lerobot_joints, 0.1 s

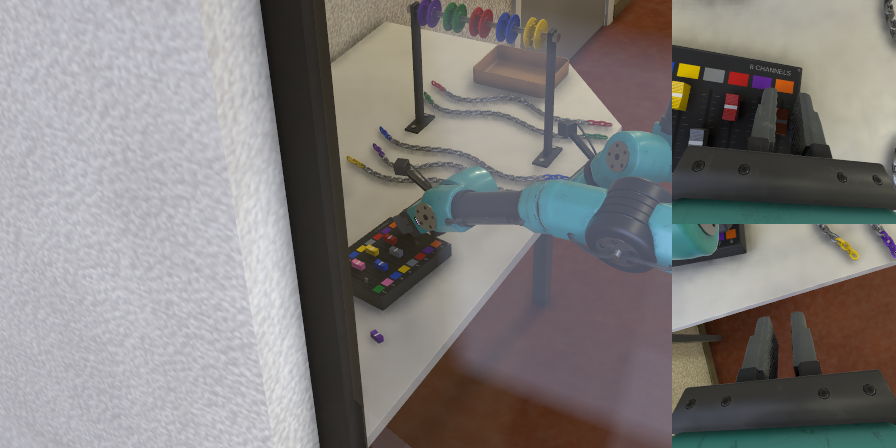R joints -10 41 129 -128 48 -33, 625 -123 161, 66 -24 -71, -34 -94 0, 17. L joints -13 86 34 153 -16 6, 914 -135 56, 72 -28 -64, -36 -93 0, 17. Camera 344 1429 1261, 34 -74 -58, -93 -36 -8
{"right_j1.pos": -10.4, "right_j2.pos": 40.8, "right_j3.pos": 129.1, "right_j4.pos": -128.0, "right_j5.pos": 47.7, "right_j6.pos": -33.5, "right_grip.pos": 18, "left_j1.pos": -13.2, "left_j2.pos": 86.0, "left_j3.pos": 34.3, "left_j4.pos": 153.0, "left_j5.pos": -15.6, "left_j6.pos": 6.3, "left_grip.pos": 18}

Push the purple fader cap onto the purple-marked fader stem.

{"right_j1.pos": -10.5, "right_j2.pos": 40.8, "right_j3.pos": 129.1, "right_j4.pos": -128.0, "right_j5.pos": 47.7, "right_j6.pos": -33.5, "right_grip.pos": 18, "left_j1.pos": -13.3, "left_j2.pos": 85.4, "left_j3.pos": 34.9, "left_j4.pos": 152.8, "left_j5.pos": -15.6, "left_j6.pos": 6.6, "left_grip.pos": 27}
